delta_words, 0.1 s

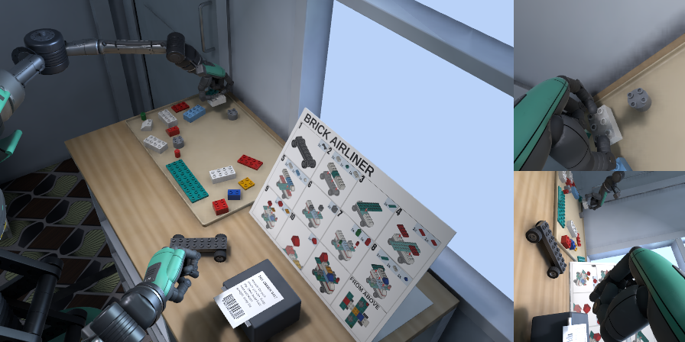R -117 754 509, 59 71 38, -19 -34 92, 0, tips 21 44 80, 17 48 125, 6 44 75, -10 40 66, -22 39 60. L -124 836 1199, 0 100 0, -83 0 -56, 19, tips 17 -23 107, 17 -71 108, 6 -44 64, -9 -41 57, -21 -41 52. Base. Camera 1717, 0 69 72, 100 0 0

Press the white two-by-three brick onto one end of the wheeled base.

R right 0t500500500i500500500m500500500r500500500l500500500 L left 5 up 14 near 55 cw 3 close 15t500490497i501510496m500500499r499500500l500499498 B500500500
